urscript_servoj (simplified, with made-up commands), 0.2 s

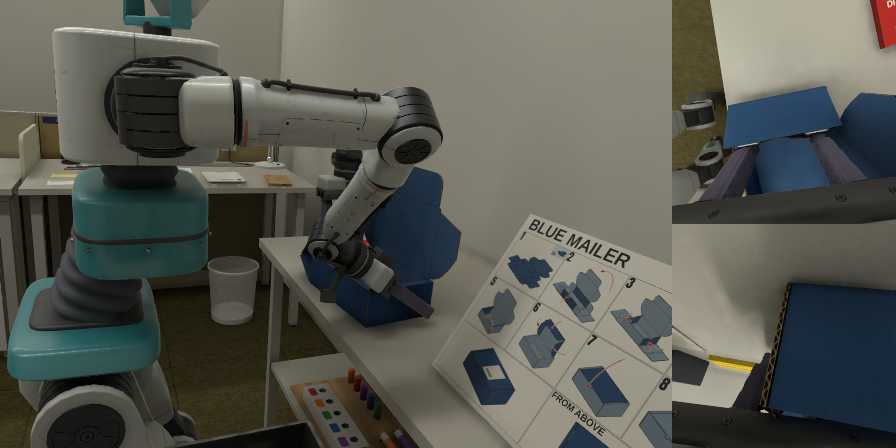R joints 92 8 -138 103 -157 73 -48, 555 -83 28, 82 -6 -57, 4 100 -5, 36. L joints 86 34 -95 94 86 -82 -27, 482 150 82, 1 -1 -100, 100 5 1, 75. Torso joints 356. Base. Camera -11 -870 447, 41 87 -27, 91 -40 8
right: servoj([1.6054, 0.1383, -2.4076, 1.8006, -2.7483, 1.2792, -0.8299])
right: rq_move(183)
left: servoj([1.4971, 0.5993, -1.6606, 1.6370, 1.5020, -1.4360, -0.4740])
left: rq_move(106)
set_torso([0.356])
set_base([0.000, 0.000, 0.0000])

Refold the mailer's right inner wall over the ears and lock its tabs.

right: servoj([1.6135, 0.1419, -2.4006, 1.8016, -2.7292, 1.2756, -0.8402])
left: servoj([1.4842, 0.5974, -1.6709, 1.6337, 1.4884, -1.4228, -0.4748])
left: rq_move(105)
set_base([0.000, 0.000, -0.0006])
